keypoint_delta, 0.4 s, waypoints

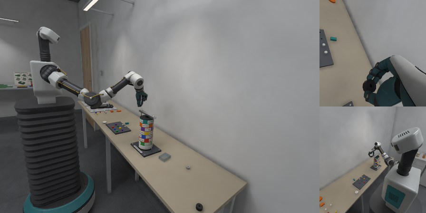R -136 307 1158, 0 100 0, 23 0 97, 21, tips 15 28 124, 24 64 125, 6 64 125, -10 43 56, -22 42 51. Base. Camera 609, 2 26 97, 100 -7 0

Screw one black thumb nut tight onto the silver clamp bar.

R524480440503500514497500486t502522493i498489496m500489496r500499500l501499501 B500500499
